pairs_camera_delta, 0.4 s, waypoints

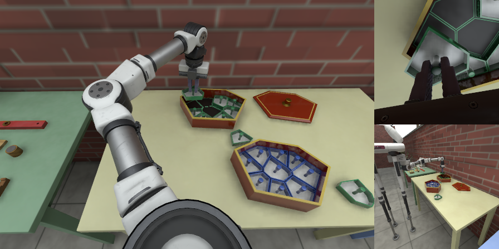R 27 -154 730, 0 65 76, 98 16 -14, 14. Base. Head 0 50. Camera 585, 0 -65 -76

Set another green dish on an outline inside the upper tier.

position x=+3 y=+7 z=+25 grip=-14 | base forward=+0 left=+0 turn_left=+0.0
